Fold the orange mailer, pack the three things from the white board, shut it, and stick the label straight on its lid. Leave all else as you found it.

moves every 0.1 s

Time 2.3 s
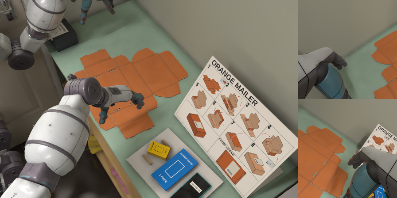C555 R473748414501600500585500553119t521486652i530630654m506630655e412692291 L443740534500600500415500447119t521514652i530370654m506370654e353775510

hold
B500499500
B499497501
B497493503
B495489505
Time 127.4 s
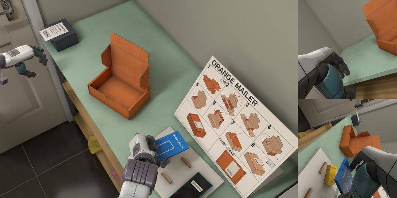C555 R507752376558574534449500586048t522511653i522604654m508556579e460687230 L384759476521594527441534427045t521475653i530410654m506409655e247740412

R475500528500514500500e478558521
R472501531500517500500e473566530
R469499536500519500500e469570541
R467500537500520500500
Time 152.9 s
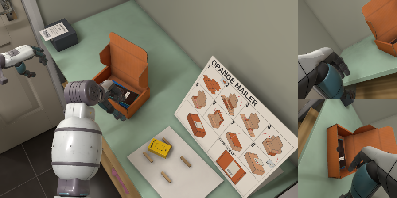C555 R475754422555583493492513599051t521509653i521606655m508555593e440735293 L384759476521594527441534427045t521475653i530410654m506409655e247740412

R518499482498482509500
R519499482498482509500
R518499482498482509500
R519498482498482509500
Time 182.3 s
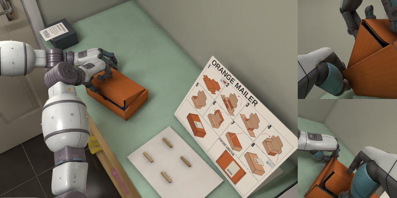C555 R454759455524597509560478576035t521520653i521597654m509553589e442729316 L460774490575565508435576493000t521449653i530436655m506439654e303719451

R497501492485499515500t500504500i501493500m500500496 Lt501496499i500503499
R496501490484500516500t500505500m500500496 Lm500498500
R495502491484500515500t500505500i501491500 Lt501494499i500504499m500499500
R496504494487500511500t500497500i500502500m500501508 Lt501496499m500501500
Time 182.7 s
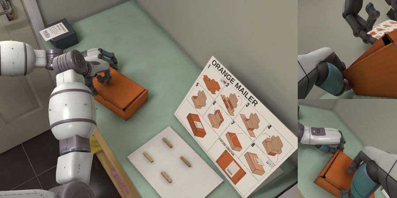C555 R452759451505599489562506578028t521524653i522592654m509554584e444725322 L460774490575565508435576493000t521450653i530436655m506438654e303719451

R497507497491500506500i500505500m500501508 Lm501500500
R499506499496500503500t500495500i499506500m500501508 Lt501497499i499503499m500499500
Lt501495499i499504499m500502500
hold
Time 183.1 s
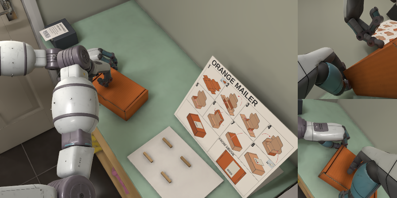C555 R451761450499598482561515578034t521520653i521596654m509554593e444724325 L460774490575565508435576493000t521450653i530436655m506437654e303719451

R500500500i500503501
R501501500 Lt501494498i500505498m500503499
R501502500499501501500 L499501500
R501506500498501501500
R500508499
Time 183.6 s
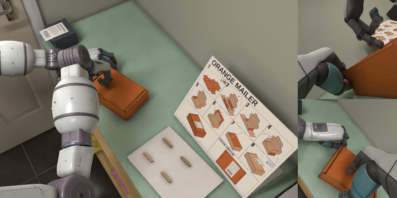C555 R451761450498598482561516577035t521520653i522596655m509554593e444724326 L459774490575565508435576493000t521450653i530436655m505440654e303719451

R500509499498500501500
hold
Ri500503500 Lt501493498i500506498
Lt502492498
R500508498 L500500501t502491498i499507498m501503499
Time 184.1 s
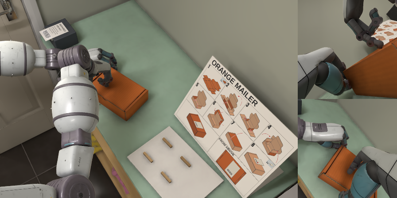C555 R451761450498598482561515577035t521520653i521596654m509555593e443724326 L459775490575565508435576493000t521449653i530436655m505440654e303719451

R499498497t500496500i500508500 L494498510t501496498i499504498m500499499
R498485495t500493500i500512500 L485494521500499500500t501507500i500493500m500491501
R501474495498499501500t500490500i500515500 L472486528t501515500i500490499m500480500
R504468498500497501500t500489500i500511500 L464475523t501517500i500483500m500484500
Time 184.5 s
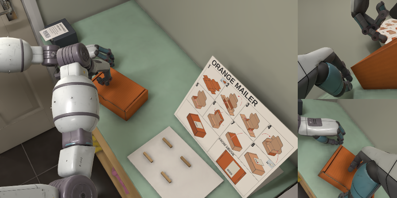C555 R451758448498598480561517577044t521515653i521605654m509555593e445723326 L455774495575566509434575492000t521452653i530433655m506435654e298716454

R510478499500492501500t500488500i500507500 L455474515500498499500t500514500i500485500m500486499
R516490500501486502500t500488500i500506500 L450479507499496499500m500492500
R522496501501484502500t500488500i500508500 L452486502498493498500
R522498502502486502500t500489500i500510500 L456490499498490496500
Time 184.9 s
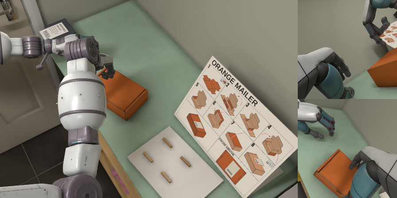C555 R456750448499598481547517586067t521499653i521618655m509555593e450719324 L435763501575565513436576488031t521468653i530416655m506416654e277714455

R521499502502487501500t500489499i500510499 L459496496498488496500
R520500501502487501500t500491498i500508498 L458497497498487496500
R520499502502486501500t500494499 L458495498498487495500
R520500502502486502500 L456497497498487495500
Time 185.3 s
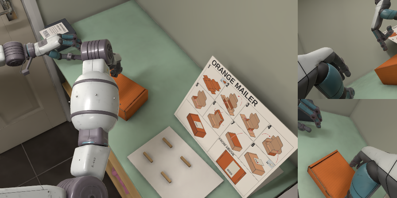C555 R465749449501599483530516594083t521487652i521627653m509555593e454715322 L418760500576561523444579475032t522468653i530416655m506416654e260728438

R522500502501486502500 L453498496498486495500
R524499502502485502500 L451497496498485495500
R525499503502483502500 L448496497497484495500
R526500502502482502500 L446497499497483495500
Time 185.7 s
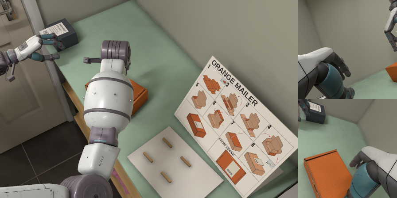C555 R474749450502599485508514599085t521486652i521627654m509555593e457711322 L399758499574558535455581463032t522468653i530416655m506416654e250741412

R526498503502482502500 L448500506498484494500
R527499503502482502500 L453503514499486494500
R527500504502482501500 L460507526500491495500
R526500504502483501500 L466510537502495495500
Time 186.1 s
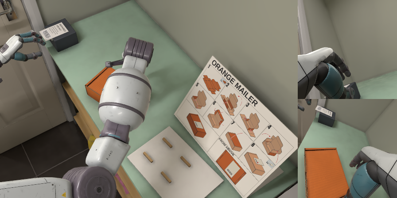C555 R485748452503599489483511598085t521486652i521627654m509555593e460705326 L380758504571553547468583454032t522468653i530416655m506416654e247748393

R517500503501489501500 L470513546503498495500
L474514547503499496500e488480540
R501501500500499500500e502497500 L482509533502500497500e492484530
L492503514
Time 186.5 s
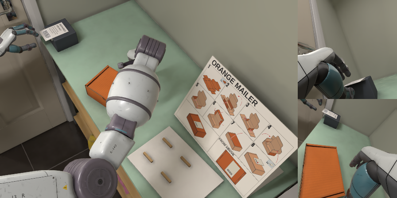C555 R489748453503599490473510596085t521486652i521627654m509555593e461703329 L369762521573547550474586457032t521468653i530416655m506416654e242741407

hold
hold
hold
hold
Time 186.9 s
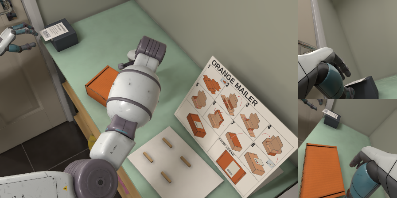C555 R489748452503599490472510596085t521486652i521627654m509555593e461702329 L369762521573547550474587457032t521468653i530416655m506416654e242741406

L500501501
hold
L500501500
L500501500
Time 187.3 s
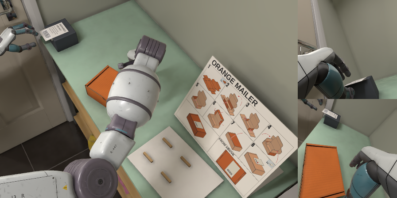C555 R489748453503599490473510596085t521486652i521627654m509555593e461702329 L369762521573547550474587457032t521468653i530416655m506416654e242741407

hold
hold
hold
hold
hold
R500500500
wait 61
L509502506t500498500i500502500m500502500
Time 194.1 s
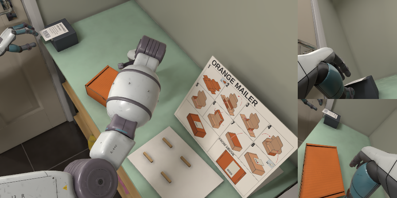C555 R489748453503599490473510596085t521486652i521627654m509555593e461702329 L369762521573547550474587457032t521468653i530416655m506416654e242741407

L517505511500499500500t500495500i500505500m500505500
L520504513i500505500
L516504511t500496500i500505500m500505500
L514501510t500497500
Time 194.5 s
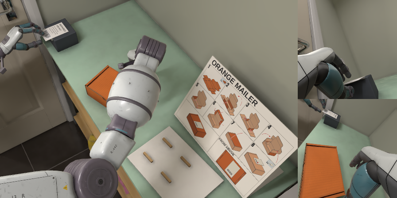C555 R489748453503599490473510596085t521486652i521627654m509555593e461702329 L375763526573547550474587457024t522464653i530420655m506420654e250742410

L512501508t500499500m500501500
L508500505t500495499i500504499m500501499
Lt500499500i500501500m500501500
Lt500499500i500502500
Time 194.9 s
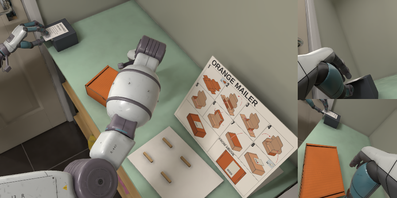C555 R489748453503599490473510596085t521486652i521627654m509555593e461702329 L379764528573547550474587457016t522460653i530424654m506423654e253742413

Lt500496499i500503499m500502500
Lt500501500i500499500m500499500
Lt500501500m500499500
Lt499502501m500499500
L500499500
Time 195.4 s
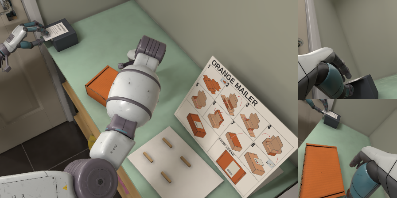C555 R489748453503599490473510596085t521486652i521627654m509555593e461702329 L379764528573547550474587457018t522461653i530423654m506423654e253742413

hold
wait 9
Lt500499500i500501500
Lt500495500i500504500m500504500
Li500505500
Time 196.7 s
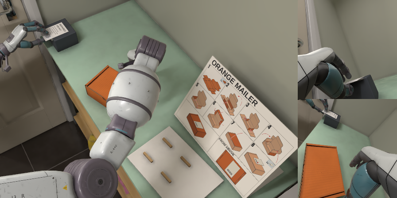C555 R489748453503599490473510596085t521486652i521627654m509555593e461702329 L379764528573547550474587457017t521460653i530424655m506423654e253742413

Lt500495500i500505500m500504500
Lt500495500i500505500m500504500
Lt500496500i500505500m500504500
Lt500496500i500505500m500504500
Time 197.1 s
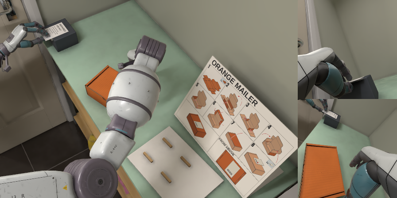C555 R489748453503599490473510596085t521486652i521627654m509555593e461702329 L379763528573547551475587457005t521454654i530431655m506428655e253742413

Lt500499500m500501500
L500501500t500496498i500502499m500502499
Lt501492497i500503498m500503498
Lt501489496i499505497m500504498
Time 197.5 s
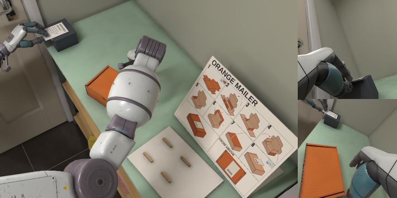C555 R489748453503599490473510596085t521486652i521627654m509555593e461702329 L379763528573546551475587457002t521453653i530433654m506428655e253742412

hold
hold
hold
Lm501505498
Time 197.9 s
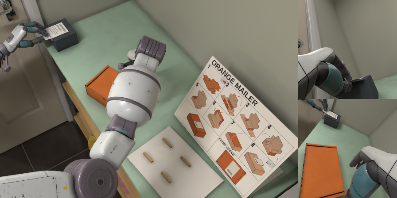C555 R489748452503599490473510596085t521486652i521627654m509555593e461702329 L379763528573546551475587457000t521451652i529433654m505427655e253742412

Lt501493498
hold
hold
hold
Le502503497
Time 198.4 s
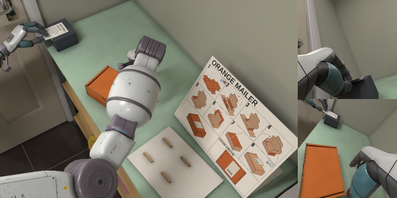C555 R489748453503599490473510596085t521486652i521627654m509555593e461702329 L379763528573546551475587457000t521451652i529433654m506427655e253742412

Le506506492
Le508508489
Le509508489
Le509508489
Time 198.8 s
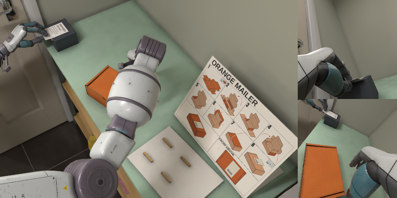C555 R489748453503599490473510596085t521486652i521627654m509555593e461702329 L379763528573546551475587457000t521451652i529433654m506428655e256745409

Le510508489
Le510507489
Le510507490
Le510507490
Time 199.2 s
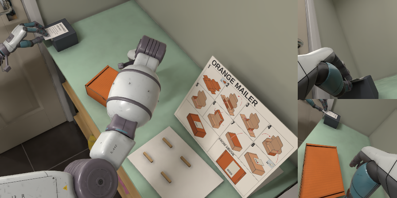C555 R489748453503599490473510596085t521486652i521627654m509555593e461702329 L379763528573546551475587457000t521451652i529433654m506428655e260748405

Le510507490
Le511506490
Le512506489
Le513506489
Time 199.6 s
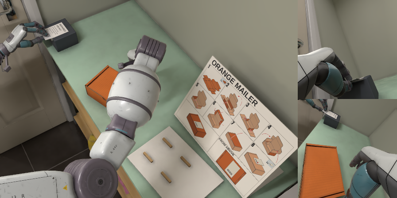C555 R489748453503599490473510596085t521486652i521627654m509555593e461702329 L379763528573546551475587457000t521450652i529433654m506428655e265751401

Le514507489
L499498499e508505492
L497494498e499501496
L495487497e488497500
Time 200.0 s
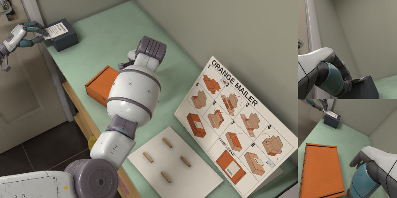C555 R490748453503599490473510596085t521486652i521627654m509555593e461702329 L379762528573547551475587457000t521450652i529433654m506429654e269753398

L492479495e480495502
L491471492500500501500t500498499i501503499m500502499
L490463489499500501500
L492456486499500501500t500497499
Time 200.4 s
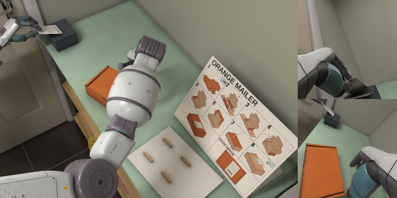C555 R489748453503599490473510596085t521486652i521627654m509555593e461702329 L375749524572548550474586456000t521450652i530434654m506430654e257749400

L493455483499500502500t500496499i500504499
L503463479499500502500t500495499
L515475475499499501500t500494498i499505498
L530488470499497501500m500502499
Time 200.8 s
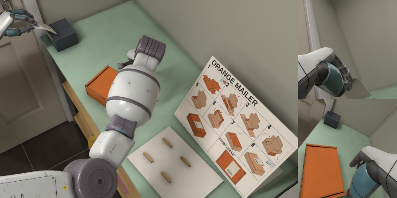C555 R489748453503599490473510596085t521486652i521627654m509555593e461702329 L377737515570550550472584454000t521450652i530434654m506430654e244742405

L539496468499496501500
L544499467499496501500e527515490
L544500466499497501500e531515488
L542501466499497501500e533516485
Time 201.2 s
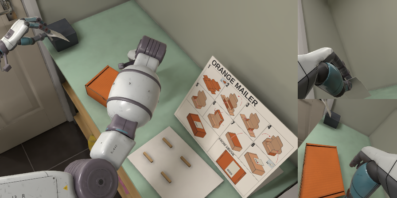C555 R489748453503599490473510596085t521486652i521627654m509555593e461702329 L395736502566552553473583452000t521450652i530434654m506430654e254747401

L542500466499496501500e537517482
L543502466499496501500e539517480
L544500466499496501500e542516478
L544500466499496501500e544514476
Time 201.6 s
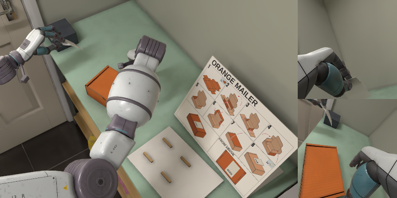C555 R489748453503599490473510596085t521486652i521627654m509555593e461702329 L412736489563554556475582449000t521450652i530434654m506430654e270754394

L543501466499496501500e543511476
L543500466499497501500e536506490
L543500466499497501500e528500507
L543502467499496501500e527498513
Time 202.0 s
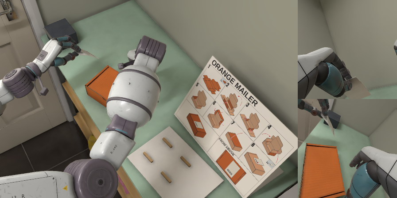C555 R489748452503599490473510596085t521486652i521627654m509555593e461702329 L429737475559555559477581447000t521450652i530434654m506430654e285757389

L543501467499496501500e529496517
L544500466499497501500e530493524
L543501466499497502500e531490530
L543500467499496501500e535487532
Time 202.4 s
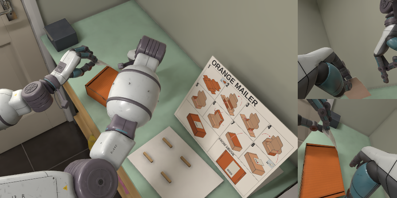C555 R489748453503599490473510596085t521486652i521627654m509555593e461702329 L444737464555556561479581445000t521450652i530434654m506430654e297755397

L543501467499496501500e540486527
L543501467499497502500e545491507
R500500498 L543501466498497502500e547496486
L533500472e537498481
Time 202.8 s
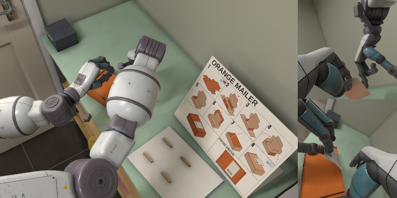C555 R489748452503599490473510596085t521486652i521627654m509555593e461702329 L463738449550558564481579442000t521450652i530434654m506430654e314751401

L516498486e519498490
R500500500 Le504500498
L498501502500500500500
hold
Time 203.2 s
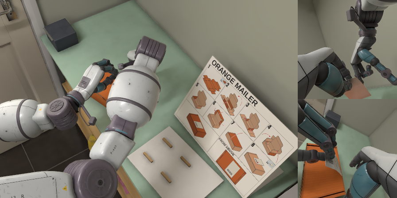C555 R489748452503599490472510596085t521486652i521627654m509555593e461702329 L465737448550558564481579442000t521450652i530434654m506430654e319751398

hold
hold
hold
R500500499
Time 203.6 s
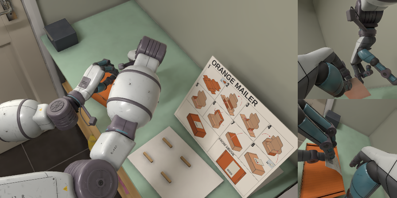C555 R490748452503599490473510596085t521486652i521627654m509555593e461702329 L466737447550558564481579442000t521450652i530434654m506430654e319750398

L500500500
hold
L500501499
hold
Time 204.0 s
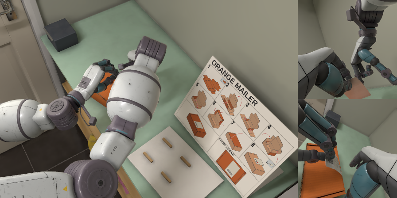C555 R490748452503599490473510596085t521486652i521627654m509555593e461702328 L466737447550558564481579442000t521450652i530434654m506430654e319750398

hold
hold
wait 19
Lt501494499i500506498m500501500
hold
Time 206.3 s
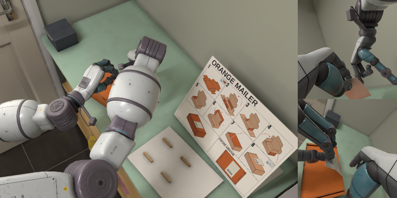C555 R490748452503599490473510596085t521486652i521627654m509555593e461702328 L466737447550558564481579442000t521450652i530434654m506430654e319751398

hold
hold
Li500507498m500503499
hold
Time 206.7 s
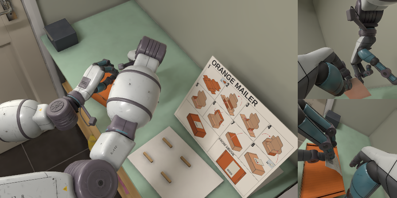C555 R490748452503599490473510596085t521486652i521627654m509555593e461702328 L466737447550558564481579442000t521449653i530434654m506430654e319751398

hold
Lt501493497
hold
hold
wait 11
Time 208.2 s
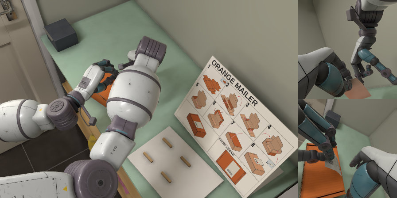C555 R490748452503599490473510596085t521486652i521627654m509555593e461702328 L466737447550558564481579442000t522450652i530435654m506430654e319751398

R498505495500495500500 L498511497
R496510491500490500500 L497523495
R496514488500487500500 L496529493e493504495
R496510489500487500500 L497524495e494503497
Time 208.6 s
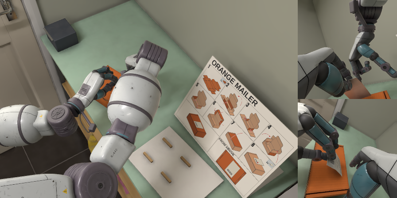C555 R488751449504599491462510592085t521486652i521627654m509555593e461703327 L464745445550559564481579442000t522450652i530435654m506430654e317752396

R498505493500492500500 L497518496e496502498
L497518496e496502496
L497515496e497502497
L498513497e498501497
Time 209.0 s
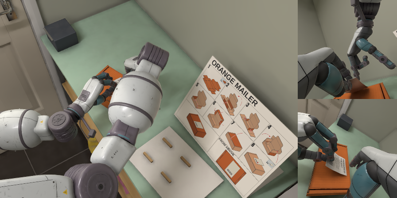C555 R488753447505599491456510589085t521486652i521627654m509555593e461704326 L463752444550558564481580442000t522450652i530435654m506430654e315752395

L498514497e498501497
L498513498e498501498
L498508498e499501499
hold
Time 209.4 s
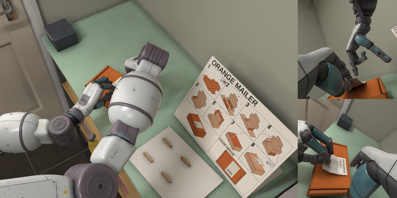C555 R488753447504599491456510589085t521486652i521627654m509555593e461704326 L463757443550558564481579442000t522450652i530435654m506430654e314753395

L500500500
hold
hold
R500501500500499500500
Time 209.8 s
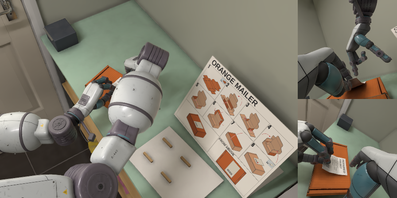C555 R488753447504599491456510589085t521486652i521627654m509555593e461704326 L463757443550558564481579442000t522450652i530435654m506430654e314753395

hold
hold
hold
hold
hold
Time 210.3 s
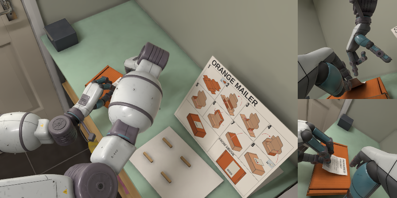C555 R488753447505599491455510589085t521486652i521627654m509555593e461703327 L463757443550558564481579442000t522450652i530435654m506430654e314753395

hold
hold
hold
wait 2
Lt502493498i499507497
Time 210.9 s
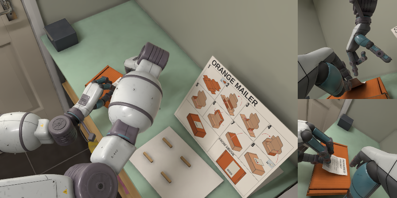C555 R488753447505599491455510589085t521486652i521627654m509555593e461703327 L463757443550558564481579442000t522450652i530435654m506430654e314753395

hold
Lt502494499i499505498
Lt502494499
hold
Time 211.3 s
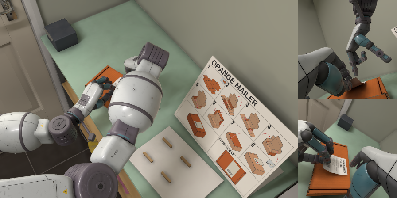C555 R488753447505599491455510589085t521486652i521627654m509555593e461703327 L463757443550558564481579442000t522450653i529435654m506430654e314753395

Lt502496499i500504499m500501500
hold
hold
hold
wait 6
